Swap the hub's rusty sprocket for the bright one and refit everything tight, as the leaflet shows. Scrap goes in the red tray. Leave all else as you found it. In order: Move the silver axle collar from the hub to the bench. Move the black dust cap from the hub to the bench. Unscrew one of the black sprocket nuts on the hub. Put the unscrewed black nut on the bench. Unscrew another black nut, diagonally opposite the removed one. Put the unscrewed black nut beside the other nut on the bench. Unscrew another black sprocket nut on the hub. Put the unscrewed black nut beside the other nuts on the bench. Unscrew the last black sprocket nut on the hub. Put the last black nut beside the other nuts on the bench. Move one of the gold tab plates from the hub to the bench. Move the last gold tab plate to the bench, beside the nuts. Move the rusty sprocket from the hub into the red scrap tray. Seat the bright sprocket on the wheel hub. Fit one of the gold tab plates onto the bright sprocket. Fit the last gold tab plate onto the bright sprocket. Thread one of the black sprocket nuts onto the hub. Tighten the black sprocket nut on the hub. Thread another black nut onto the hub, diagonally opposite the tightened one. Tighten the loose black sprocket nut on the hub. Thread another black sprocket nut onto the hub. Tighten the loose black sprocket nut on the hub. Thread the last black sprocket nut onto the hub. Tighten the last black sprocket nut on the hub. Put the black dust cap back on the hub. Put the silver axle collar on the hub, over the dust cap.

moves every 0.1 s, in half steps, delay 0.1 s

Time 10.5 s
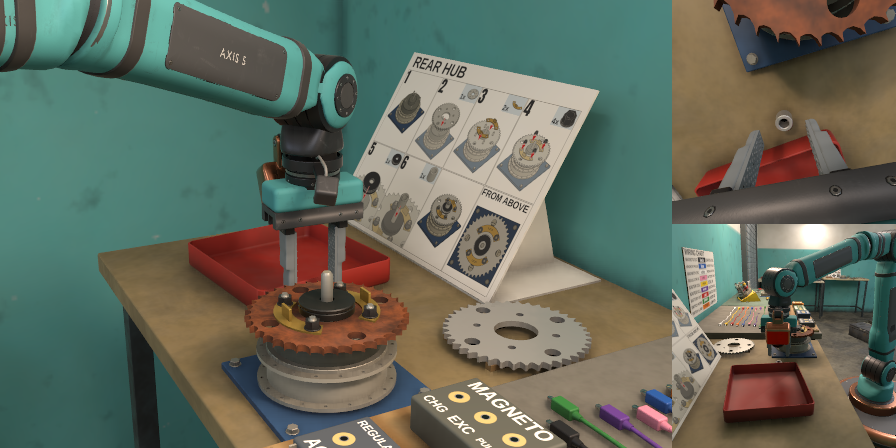C519 R491597484500600500408500462053

R506370430500614500500
R510394398500624500506
R513430368500622500500
R515462350500614498506
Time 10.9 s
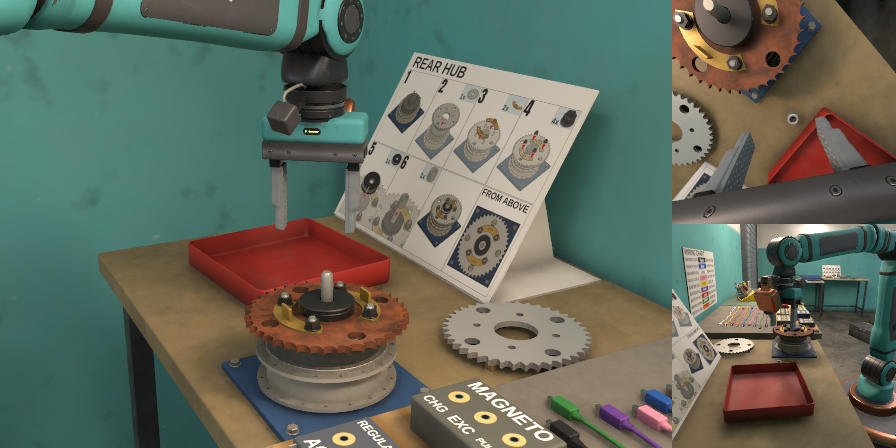C519 R492575470500600500405499532068

R514494346499610498500
R513518353499606498500
R510546393499588498500
R506566436497564500500
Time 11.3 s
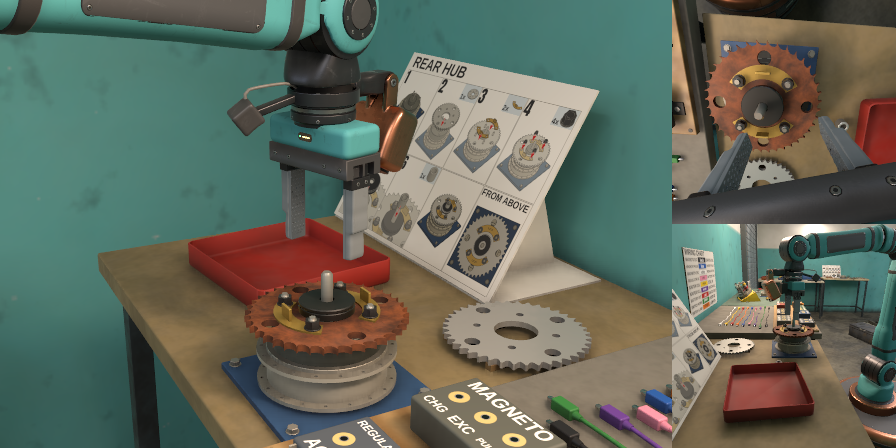C519 R495576446500600501441499580074

R502572474497536500500
R501560491
R497536496
R497516496501500498460
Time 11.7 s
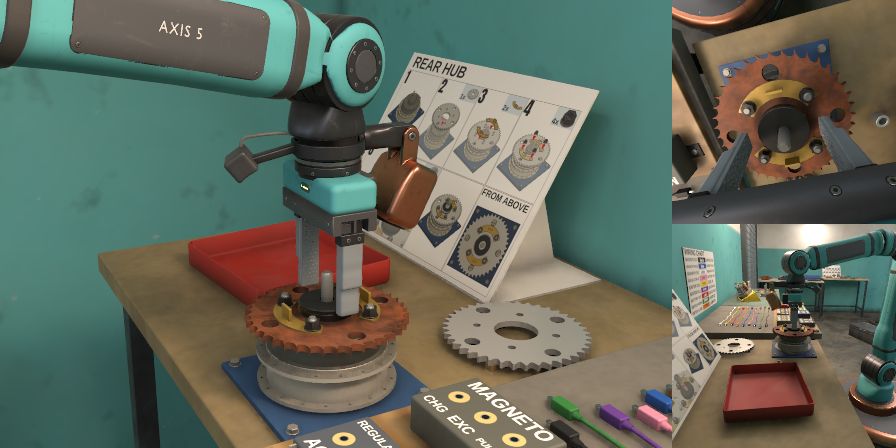C519 R495587443500600500454500589074

R498504499501500498460
R498500499500500500460
R499498497500500500490
R499498497500500500490
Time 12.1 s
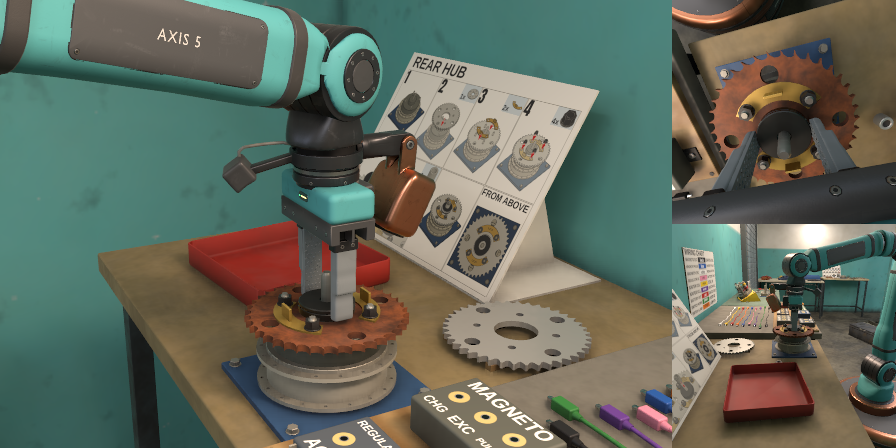C519 R495588443500600500454500589056

R499498497500500500490
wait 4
R499494497
R499488497
R499478497
R499466497
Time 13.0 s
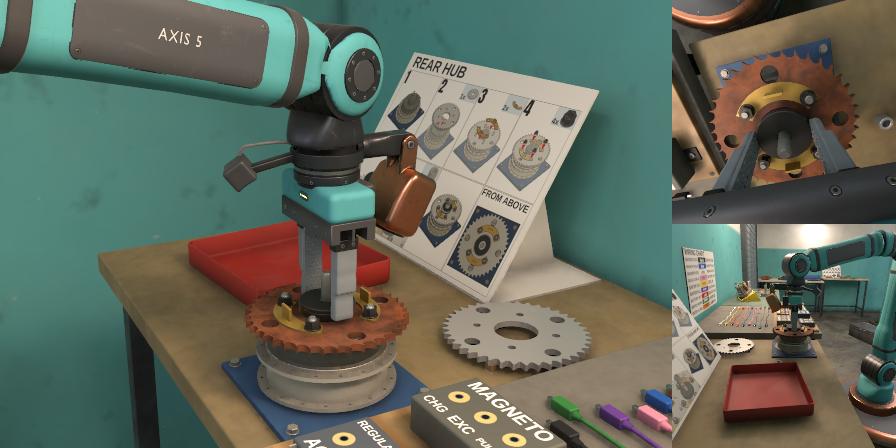C519 R495586443500600500454500589056

R498456499
R500446500
R504436509
R510436523
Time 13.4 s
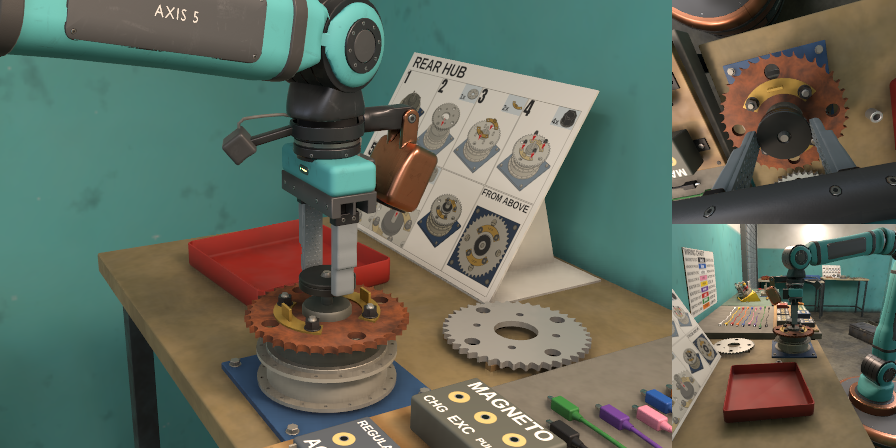C519 R495578443500600500454500589056

R527452561
R545474600
R560496632
R563514643
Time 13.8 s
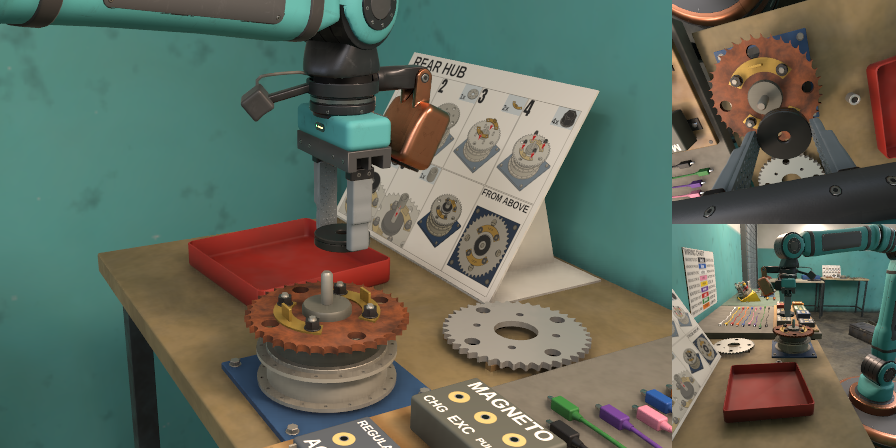C519 R502573457500600499454501589056

R559544634
R551578614
R536616582
R523638552
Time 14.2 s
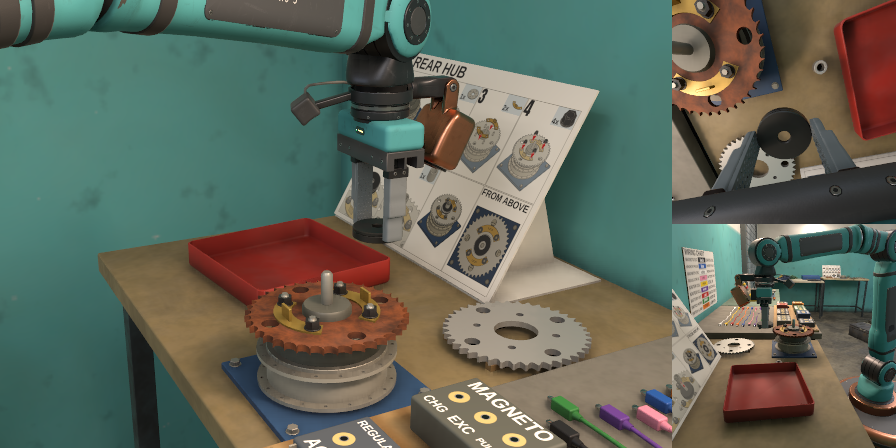C519 R511583478500600499454501589056

R510640523
R503626506
R501594498
R499560497
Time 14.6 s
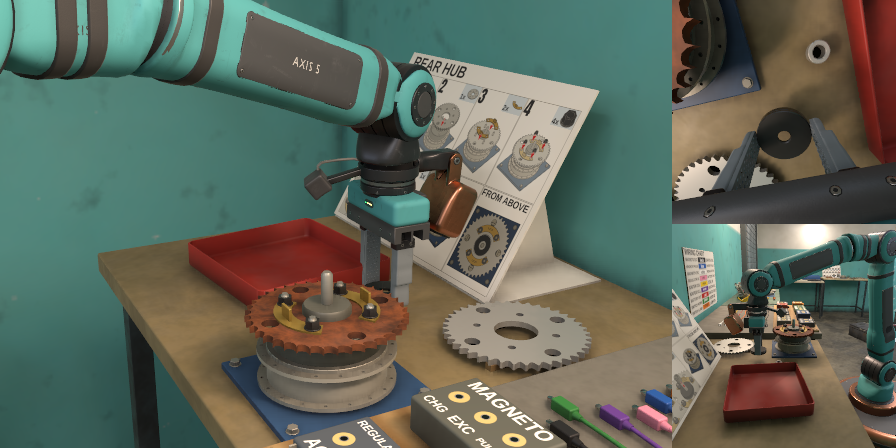C519 R512605481500600499454500589056

R499530497
R497512496501500498518
hold
hold
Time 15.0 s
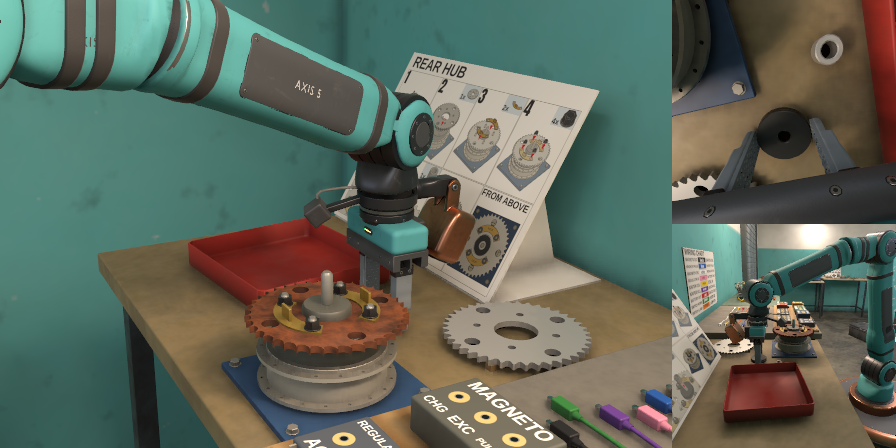C519 R512609481500600500454500589075

hold
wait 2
R501478498
R501456498500504500492
R499416497500520500500
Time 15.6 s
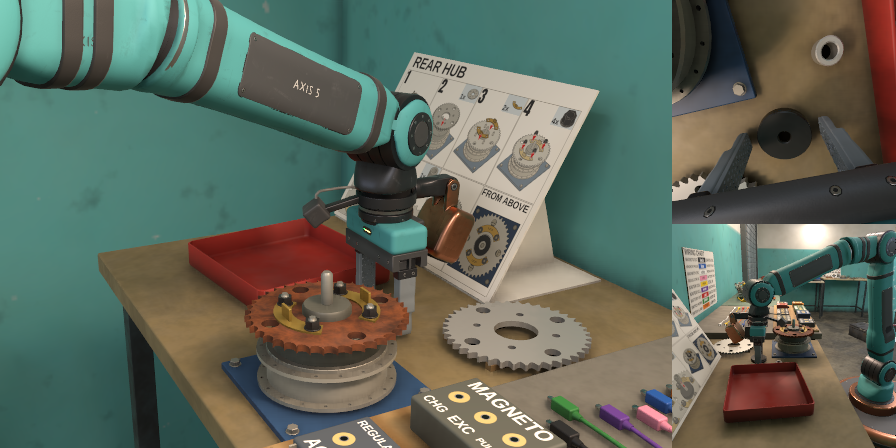C519 R512607481500600500454500589067

R497386496500544500484
R494368488500580500500
R489370478500612500486
R481388464500632500500
